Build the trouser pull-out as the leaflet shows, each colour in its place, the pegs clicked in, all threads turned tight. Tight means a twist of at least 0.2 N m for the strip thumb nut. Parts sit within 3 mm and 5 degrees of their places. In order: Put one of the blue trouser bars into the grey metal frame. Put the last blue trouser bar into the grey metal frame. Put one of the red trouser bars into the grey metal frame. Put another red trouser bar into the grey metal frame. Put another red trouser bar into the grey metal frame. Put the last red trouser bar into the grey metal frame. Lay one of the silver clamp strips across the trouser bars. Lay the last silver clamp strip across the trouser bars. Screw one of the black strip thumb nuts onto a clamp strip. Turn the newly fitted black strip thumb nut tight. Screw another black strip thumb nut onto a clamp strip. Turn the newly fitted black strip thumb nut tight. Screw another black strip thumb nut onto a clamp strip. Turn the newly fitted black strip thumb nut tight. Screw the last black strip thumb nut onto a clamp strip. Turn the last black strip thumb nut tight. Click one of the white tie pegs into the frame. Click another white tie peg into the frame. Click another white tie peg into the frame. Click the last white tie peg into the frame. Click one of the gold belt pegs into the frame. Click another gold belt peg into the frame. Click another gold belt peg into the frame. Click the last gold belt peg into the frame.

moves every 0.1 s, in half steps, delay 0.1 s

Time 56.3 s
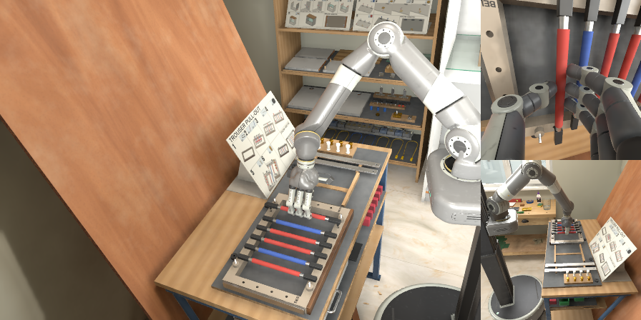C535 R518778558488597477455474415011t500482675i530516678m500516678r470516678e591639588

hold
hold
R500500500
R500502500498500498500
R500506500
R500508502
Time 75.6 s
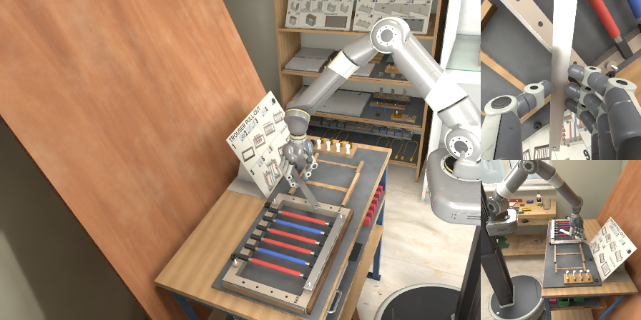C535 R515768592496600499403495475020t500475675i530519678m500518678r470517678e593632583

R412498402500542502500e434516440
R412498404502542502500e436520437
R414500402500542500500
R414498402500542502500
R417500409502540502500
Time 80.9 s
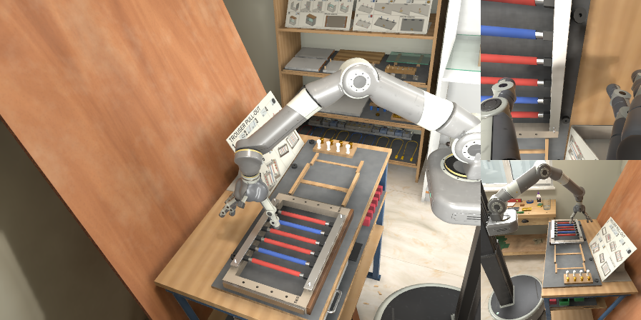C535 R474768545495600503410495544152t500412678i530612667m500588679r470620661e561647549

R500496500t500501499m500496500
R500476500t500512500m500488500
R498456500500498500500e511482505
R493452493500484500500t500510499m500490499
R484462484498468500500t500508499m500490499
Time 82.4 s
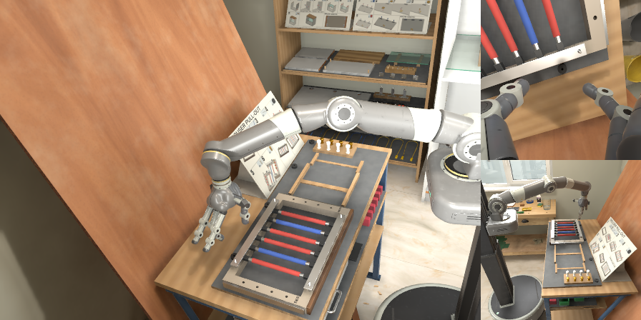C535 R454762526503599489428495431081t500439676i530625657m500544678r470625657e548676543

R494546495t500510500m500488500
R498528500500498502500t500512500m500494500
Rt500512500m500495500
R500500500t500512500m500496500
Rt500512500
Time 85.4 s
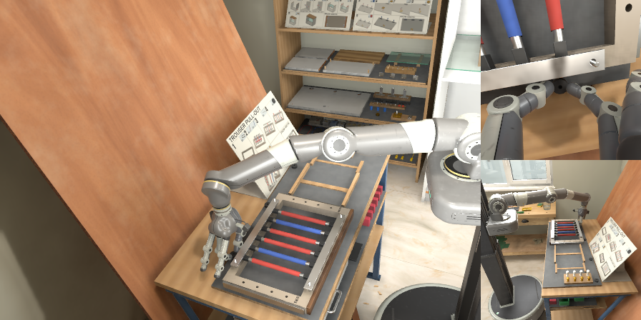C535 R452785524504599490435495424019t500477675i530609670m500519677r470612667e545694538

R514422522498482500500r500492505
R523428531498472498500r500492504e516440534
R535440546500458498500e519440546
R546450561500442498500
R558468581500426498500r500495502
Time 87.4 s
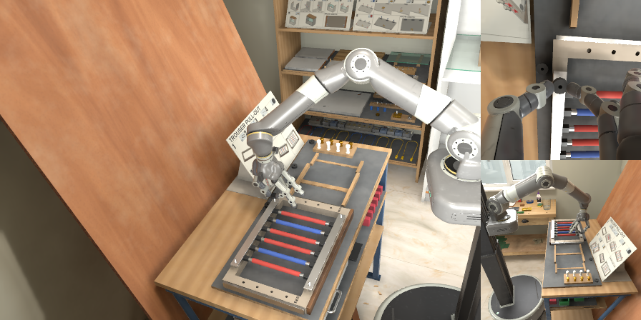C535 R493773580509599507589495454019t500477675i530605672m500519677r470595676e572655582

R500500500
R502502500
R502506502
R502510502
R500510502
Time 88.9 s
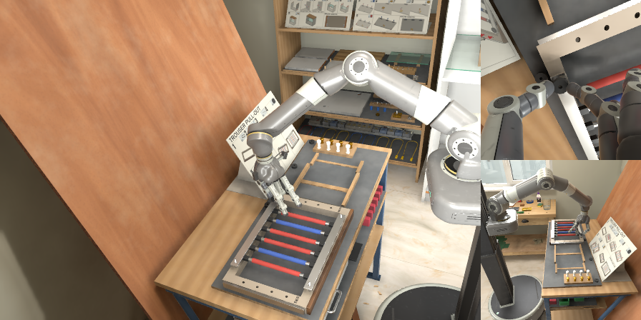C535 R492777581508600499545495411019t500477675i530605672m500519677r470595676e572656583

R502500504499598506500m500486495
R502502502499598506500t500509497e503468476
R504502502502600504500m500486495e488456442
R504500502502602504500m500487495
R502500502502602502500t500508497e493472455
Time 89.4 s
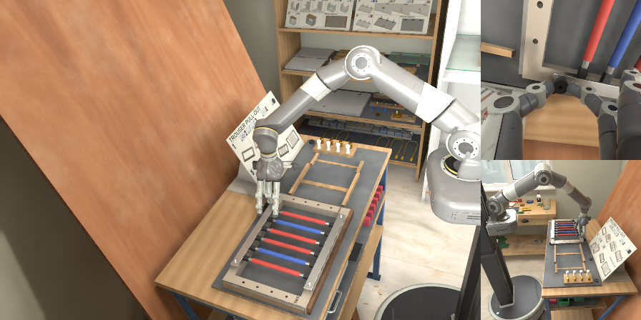C535 R493777581500600495461496408019t500477676i530601674m500520678r470595676e572649577

R504500502502602502500
R504502500502602500500m500486495
R504500500500602500500t500509497m500484494
R504500500500600500500t500510497
R504500500500600500500m500483494
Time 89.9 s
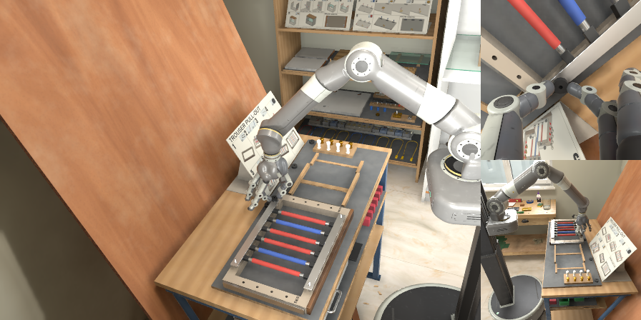C535 R493777582495600499402495482019t500478675i530601674m500520677r470595676e569643565

R502500500500596500500t500508498i500506497m500487496
R502500500500562498500t500503499i500502499m500495498
Rt500499500i500499500m500501500
R502500500500502500500t500498500m500502500
Rt500497500i500498501m500503500
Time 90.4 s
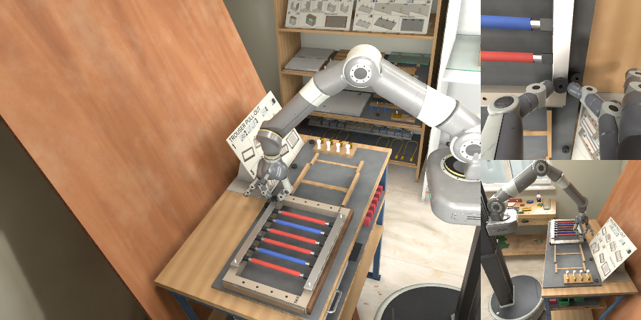C535 R493777582496600502412496547021t500477676i530603673m500521678r470595676e567642557

Rt500496500m500503500
Ri500505498m500503500r500505497
Ri500508496r500510495
R498498500500494500500t500498500i500513491r500519490
R496496498500458500500i500513491m500501500r500519488
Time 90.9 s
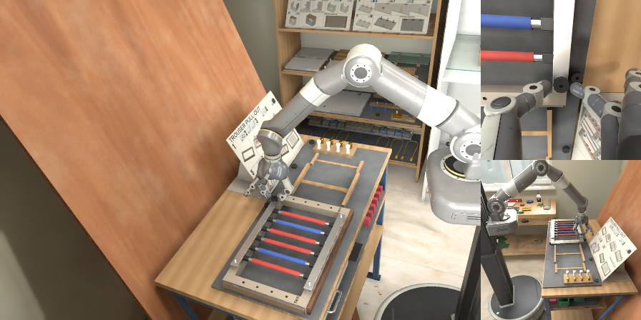C535 R494777582496600502412496547029t500473676i530606672m500525678r470599674e567642557

R494494495500414500500i500513490r500516489
R496492498500396500500r500510491
R498494500500396500500i500505495r500507494
R500498500500396500500i500504496
R500500500500396500500i500504496r500503497
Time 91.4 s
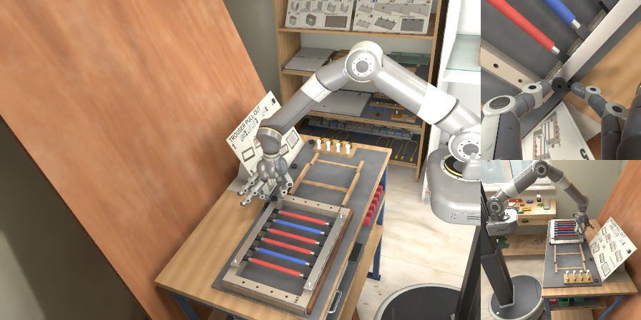C535 R493775581496600499403496475031t500472676i530621660m500526678r470620661e570643565

R500498502500396500500i500503497r500503497
R500500500500396500500
R500500500500398500500r500503497
R500500500500398498500i500506495r500503497
R500500500500400498500r500506494e506524535
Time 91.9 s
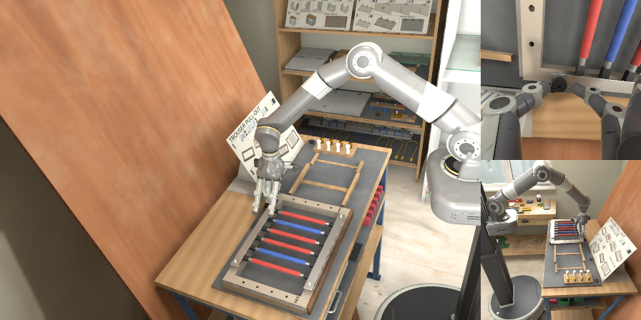C535 R493775581498600496470496405031t500472676i530618663m500526678r470618663e573647575

R500504500500402500500i500505496e509530543
R502506500498402500500t500501500i500503497m500499500e516542556
R500506500498398500500t500505500m500495500e521558569
R498506500500394500500e522570571
R500506500500418500500t500505500m500495500e516558552
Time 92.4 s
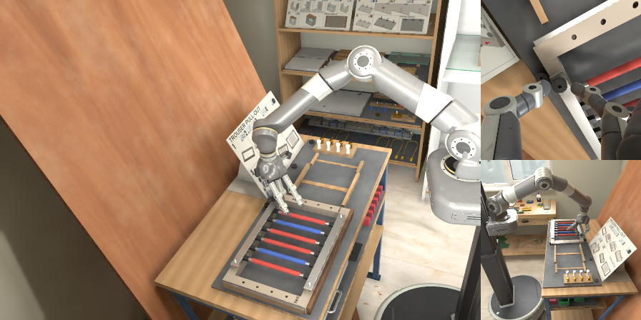C535 R493776581503600496563495422029t500473676i530624658m500525678r470619662e576657589

R500504500500462500500t500502499m500497499
Rt500504498i500496504m500493497r500504497
Rt500507497i500493506m500488495r500499500
R500500500t500508497i500493506m500487495r500495504
R500500500500526500500t500508498i500492506r500492506e497486490
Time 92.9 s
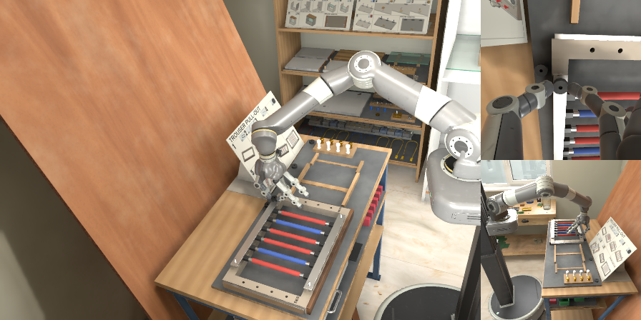C535 R493777581504600498587495451020t500477675i530622660m500520677r470620661e578665596

R500500498500568500500i500492506m500488496r500492506e488458462
R500500498500596500500i500492506r500492505e479438437
R500500498500606500500i500492505r500492505e472434421
R500498500500608500500i500492505r500492505e474444421
R500498500500608500500i500493504r500492505
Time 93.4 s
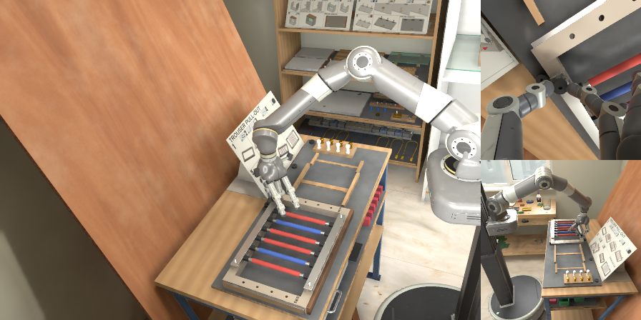C535 R493777581502600496539495408019t500477675i530610669m500519677r470608670e574653583

R500498500500606500500i500492504
R500500500500604500500
R498500498500602500500i500494503
R498500498500602500500i500494503
R500500498500604500500
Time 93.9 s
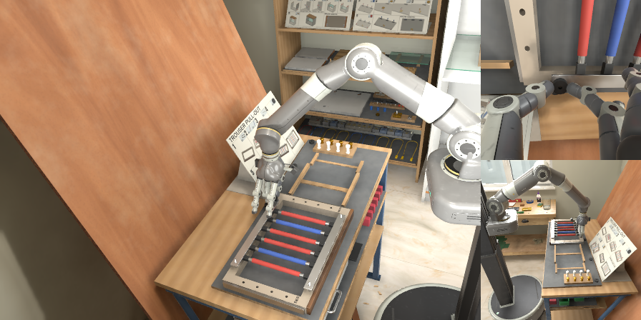C535 R493777581497600496442496419019t500477676i530599674m500519677r470600675e571646572

R500500498500604500500
R498500498500604500500
R498500498500604500500
R498500498500606500500
R498500498500590500500t500505498m500494498
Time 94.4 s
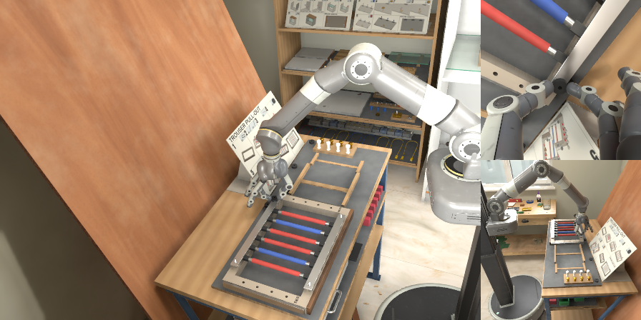C535 R493777581496600500400496507019t500476676i530595676m500519677r470600675e568643561

R498498498500548500500t500501500m500499500
Rt500499500m500501500
Rt500498500m500502500
Rt500497500m500504500
hold
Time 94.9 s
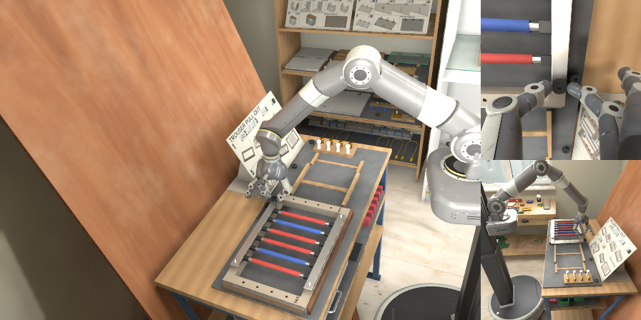C535 R493776581496600502412496548023t500474676i530595676m500520677r470600675e566643555

Rt500498500
R502498500500482500500i500504498r500503498
R502496500500438500500i500516491m500502500r500513492
R502494502500404500500i500519489r500515491
R500494502500396500500i500519488m500502501r500514490
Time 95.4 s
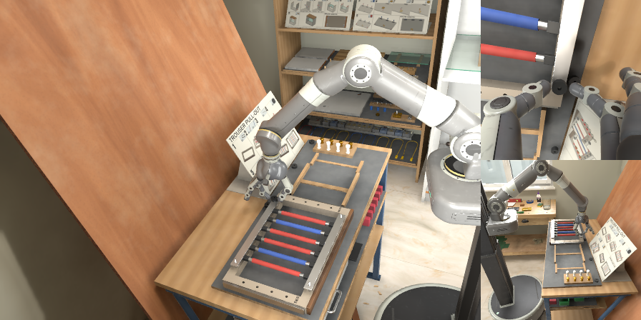C535 R493776581496600501404496527029t500472676i530600674m500524677r470604672e567642558

R500494500500396500500i500515489r500510493
R500498500500396500500i500511492r500510492
R500500502500396500500i500507494r500511491
R500500500500396500500r500505496
R500500500500396500500r500502498
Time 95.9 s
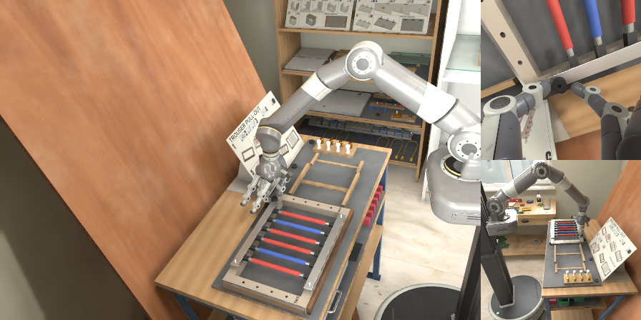C535 R493775581497600497427496432031t500472676i530623659m500526678r470622659e571644570

R500502500500398500500r500501499
R500500500500398500500
R500502500500396498500
R500504500500396498500e509532543
R500506498500396500500t500506500m500494500e519550568
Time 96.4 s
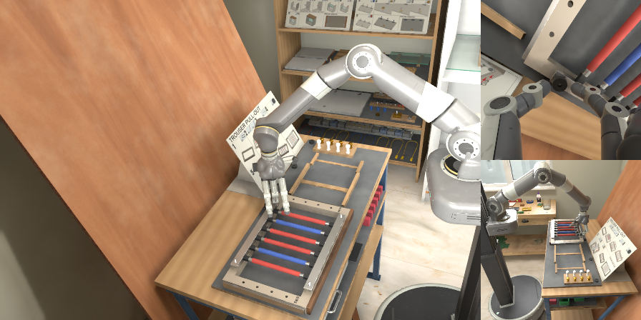C535 R493775581501600496519496402031t500472676i530624657m500526678r470624657e573649578

R502508502500394500500e524562577
R500506502500404500500e521566567
R498504500500444500500t500502499i500499501m500497499r500499501
R498504498500484500500t500505498i500495505m500492497r500496503
Rt500507497i500493506m500487495r500493506
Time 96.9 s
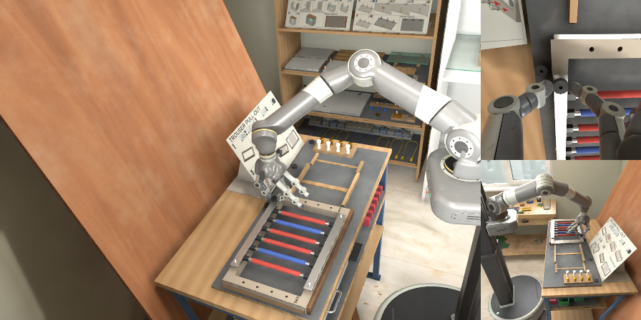C535 R493776581504600498587496450022t500476676i530624657m500522679r470624657e578663594

R500500500i500493506m500487495r500493506
R500500500500512500500i500492506r500492506
R500500498500552500500t500508497i500492506m500486495r500492506e489470473
R500500498500590500500i500492506r500492506e478442439
R500500498500604500500i500492505r500492505e472438423
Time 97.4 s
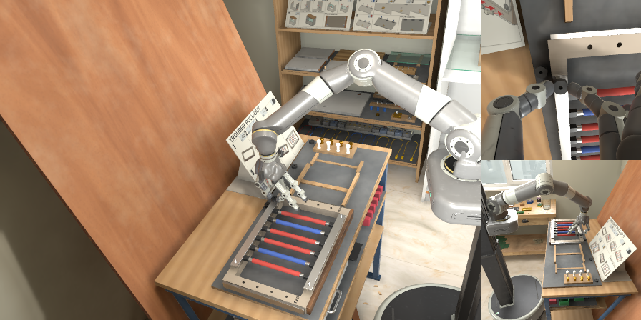C535 R493777581503600497577496436019t500477675i530614666m500520677r470613666e577660591

R500498500500606500500i500493505r500493504e478452429
R500498500500604500500
R500500500500604500500t500509497i500496502r500495503
R500500500500604500500i500502499r500494503
R500500500500604500500
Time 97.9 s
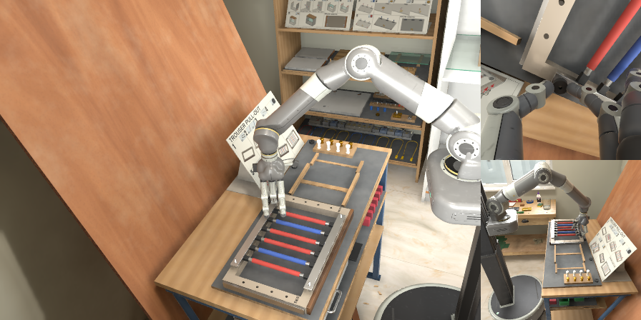C535 R493777581500600496486496401019t500477675i530605673m500519677r470604672e572649576

R498500498500604500500i500499500r500496502
R500500498500602500500i500499500r500496502
R500500498500604500500
R498500498500604500500i500496502
R498500498500604500500
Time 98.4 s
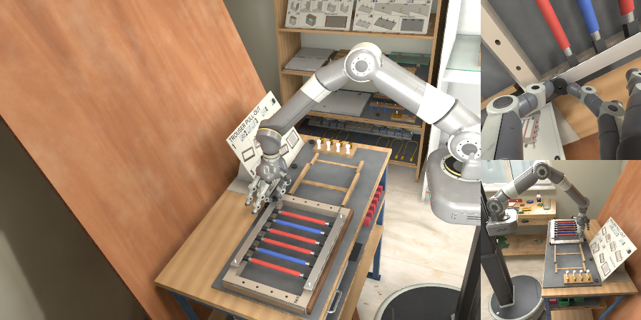C535 R493777581496600498409496459019t500477675i530605672m500519677r470597676e569644567

R498500498502606500500i500494503r500499500
R498498498502602500500t500507498m500490497
R498498498500566500500t500503499i500501500m500496499
Rt500499500i500503498m500501500r500501500
R498498500500502500500t500498500m500502500
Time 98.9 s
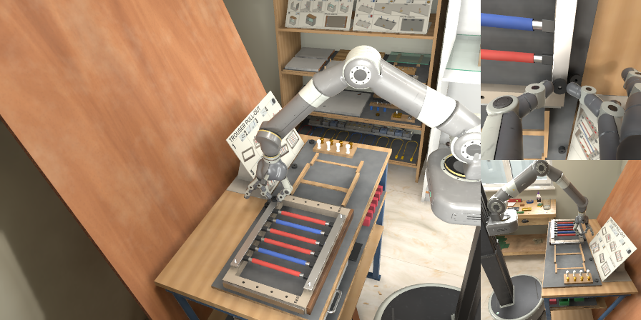C535 R493777581497600502411496546020t500476676i530600674m500519678r470595676e566643555

Rt500497500m500503500
Rt500497500m500504500
Ri500501500m500503500
R502500500500494500500
R502498500500458500500i500509495m500502500r500512493
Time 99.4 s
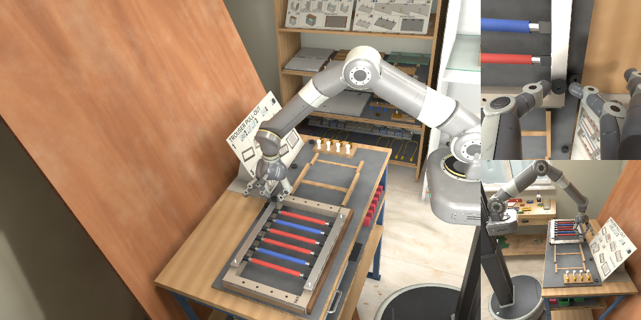C535 R492776581496600502412496547028t500472676i530603672m500523678r470596676e566643555

R502494500500414500500i500515490m500502500r500517490
R502494502500396500500i500515490m500502500r500516490
R500494500500394500500i500512490r500516489
R500498500500396500500i500508493r500513490
R500500500498396500500
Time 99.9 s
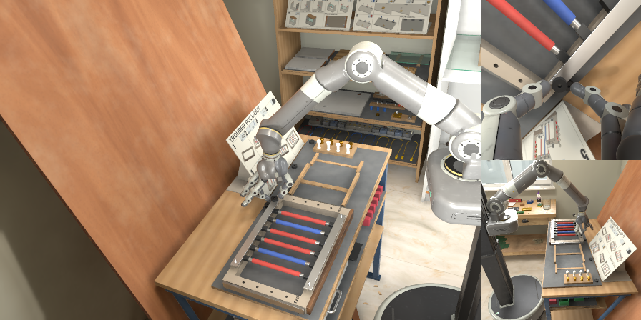C535 R493775581496600499403496474031t500472676i530619662m500526678r470615665e569643564

R500500500498396500500
R500500502500398500500i500502499r500504496
R500500500500398500500
R500500500500396500500
R500500502500396500500r500505496
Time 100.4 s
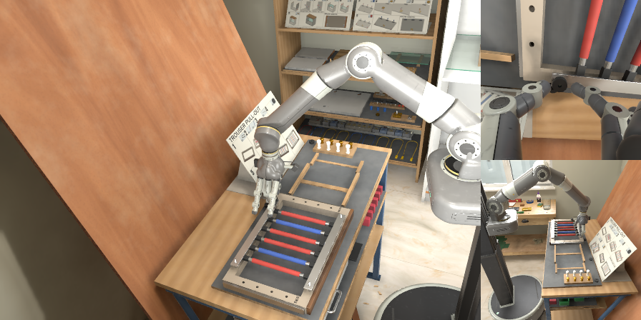C535 R493775581499600496471495405031t500472676i530625657m500526678r470621660e572647575

R500504500500396500500e504524533
R500506498500396500500t500502500m500498500r500502498e514540556
R500508498500396500500t500505500m500496500e520558573
R500508502500396500500e522568573
R500504502500426500500t500505500m500496500e515554550
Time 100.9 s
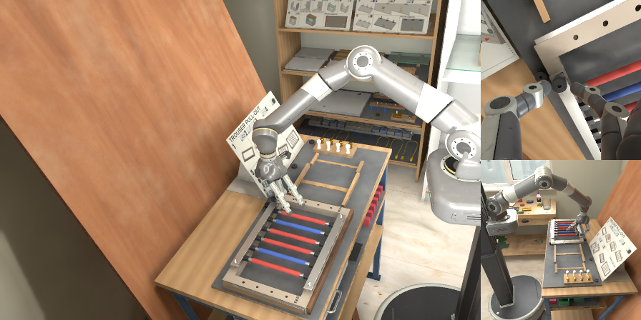C535 R493776581503600497566495425028t500473676i530625657m500524678r470625657e576656588

R498502500500470500500t500501500m500499500
Rt500503499i500498502m500494498r500497503
Rt500506497i500494505m500489496r500493506
Rt500508497i500492506m500487495r500493506
R500500500500534500500t500509497i500492506m500487496r500492506e494478481
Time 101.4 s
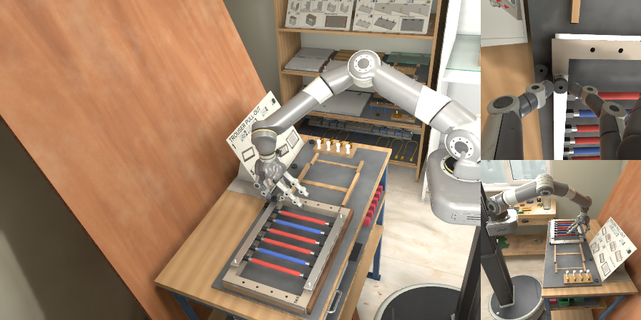C535 R493777581504600498587495451021t500477675i530623659m500521677r470622659e578663594

R502500498500580500500i500492506r500492506e481448450
R500500498500604500500i500492505r500492506e474438427
R500500498500606500500i500492505r500492505e474446423
R500498500500604500500i500492505r500492505
R500500500500604500500i500492505r500493504
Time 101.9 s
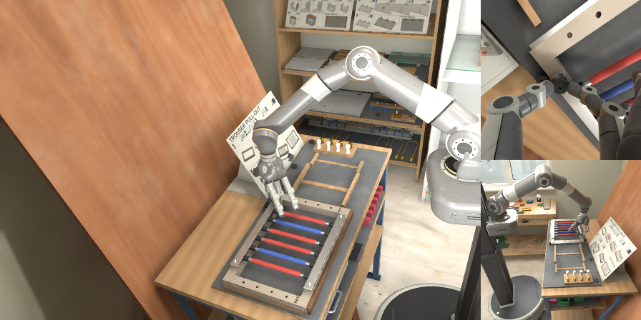C535 R493777581502600496534495406019t500477675i530609668m500520677r470610669e573651580

R500500500500604500500i500492505r500492504
R500500498500604500500i500491504
R500500498500604500500i500494503r500494503
R500500498500604500500i500495502r500494503
R498500498500604500500
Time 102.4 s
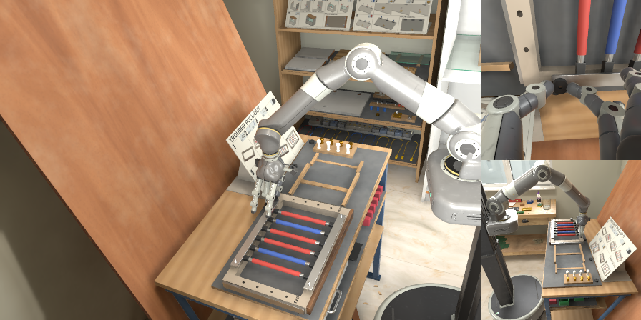C535 R493777581497600496439495421019t500477675i530597675m500519677r470599674e571646572

R498500498500602500500
R498500498500602500500
R498500498500606500500
R498500498500608500500
R498500498500582500500t500505499m500494498
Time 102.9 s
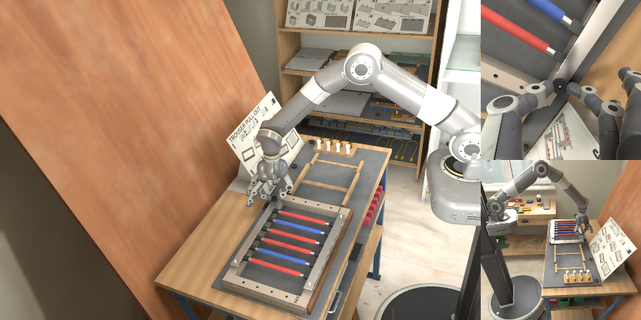C535 R493777581496600500401496511019t500477675i530595676m500519677r470595676e568643560

R498498498500538500500t500499500m500499500
Rt500498500m500501500
Rt500497500m500503500
Rt500497500m500504500
hold
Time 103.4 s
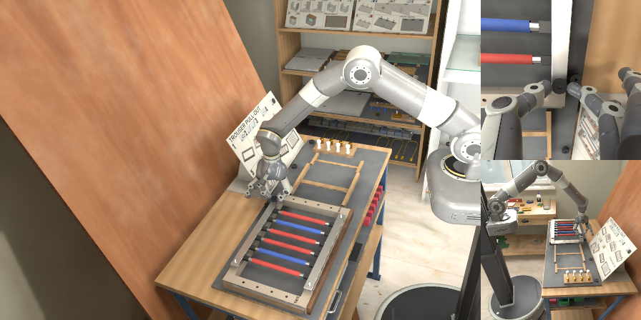C535 R493776581496600502412496547023t500474676i530595676m500520677r470595676e566643555

Ri500502499m500503500r500502499
Ri500515492m500502500r500516491
Ri500517491m500502500r500520488
Ri500516490r500520488
R502500502i500515489r500514490
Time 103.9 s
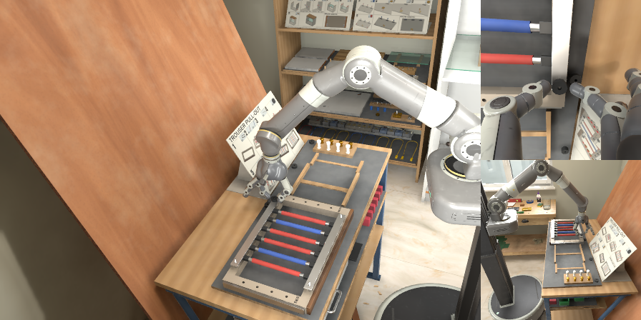C535 R493776581496600502412496547030t500472676i530607670m500525678r470607670e566643555

Ri500513490m500501500r500510492
Ri500509493
Ri500505496r500503497
R500500500500492500500r500505496
R500496500500454500500
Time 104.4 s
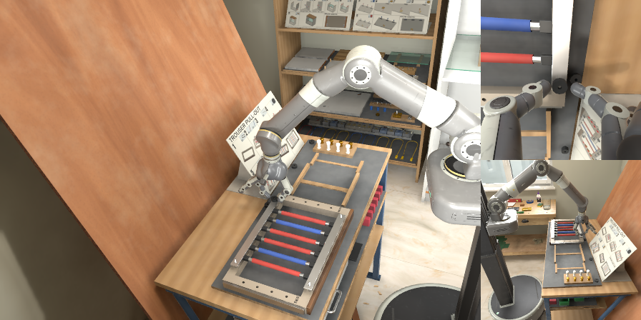C535 R493777581496600502412496547031t500472676i530623658m500526678r470619662e566643556

R500494500500412500500r500503497
R500494500500396500500r500505496
R500494500500396500500
R500496500500396500500
R500500500500396500500
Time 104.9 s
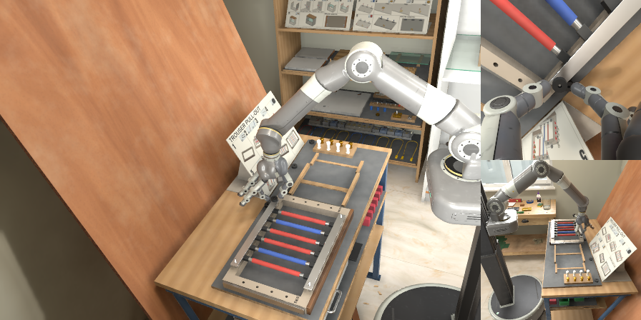C535 R493775581496600499404496473031t500472676i530625657m500526678r470622660e570643565

R502500500500396500500
R500500500500396500500
R500500500500398500500
R500500502500398500500
R500502502500396498500
